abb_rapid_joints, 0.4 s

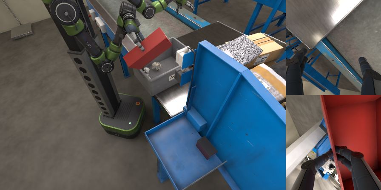R joints -43 7 142 78 105 62, 428 -189 400, 60 -49 -63, 6 81 -58, 0, tips 0 -7 144, 12 6 146, -12 8 146. L joints 41 36 75 -30 -112 -45, 532 686 178, 33 34 -88, -94 6 -33, 126, tips 0 75 145, 12 -74 147, -12 -74 147. Torso joints 769. Camera 677 -814 888, -26 55 -79, 95 30 -10
T_ROB_R: MoveAbsJ [-42.5,6.9,141.9,78.2,104.7,62.2], vmax, fine, tool0;
T_ROB_R: g_MoveTo 0.0;
T_ROB_R: Set_thumb [0.0,-6.6,144.5];
T_ROB_R: Set_index [11.5,5.9,145.8];
T_ROB_R: Set_middle [-11.5,8.0,146.1];
T_ROB_L: MoveAbsJ [40.9,35.8,75.0,-29.5,-111.9,-44.8], vmax, fine, tool0;
T_ROB_L: g_MoveTo 126.1;
T_ROB_L: Set_thumb [0.0,75.2,145.4];
T_ROB_L: Set_index [11.5,-74.1,146.5];
T_ROB_L: Set_middle [-11.5,-74.1,146.5];
Set_torso [769.0];

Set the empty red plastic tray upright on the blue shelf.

T_ROB_R: MoveAbsJ [-29.0,6.2,142.7,89.1,107.3,43.5], vmax, fine, tool0;
T_ROB_R: Set_thumb [0.0,16.9,130.8];
T_ROB_R: Set_index [11.5,-14.5,134.3];
T_ROB_R: Set_middle [-11.5,-20.0,129.0];
